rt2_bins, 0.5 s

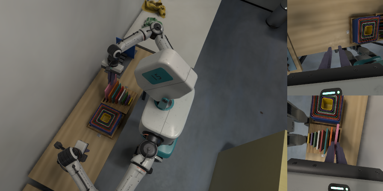R 435 -98 1053, 0 27 -96, 100 -3 0, 7. L 345 365 1088, 0 -21 -98, 0 -98 21, 24. Base. Camera 94 427 2172, 9 -43 -90, -91 -39 10

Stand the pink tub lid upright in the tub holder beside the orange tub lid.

0 128 128 125 128 128 128 255 128 128 128 128 128 128 206 128 128 128
